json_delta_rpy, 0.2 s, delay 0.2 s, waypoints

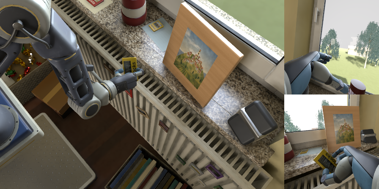R 655 -274 993, 67 53 -53, 69 -70 17, 28, tips 14 12 92, 13 68 92, 5 38 53, -8 36 48. L 648 58 1368, 74 -54 -39, -67 -66 -34, 81, tips 13 10 103, 18 -89 104, 3 -89 105, -11 -90 102. Camera 385 -621 1682, 30 32 -90, 73 -69 0

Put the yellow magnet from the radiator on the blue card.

{"right": {"position": {"x": 50.6, "y": 37.4, "z": 23.1}, "rotation": {"roll": -16.4, "pitch": 4.1, "yaw": 5.3}, "grip": 0.17, "thumb": {"thumb_x": 0.1, "thumb_y": 12.9, "thumb_z": -3.1}, "index": {"index_x": 1.8, "index_y": -13.1, "index_z": -3.6}, "middle": {"middle_x": 0.0, "middle_y": 0.2, "middle_z": 0.5}, "ring": {"ring_x": 0.0, "ring_y": 0.0, "ring_z": -0.1}}, "left": {"position": {"x": -0.5, "y": -0.2, "z": 0.0}}}
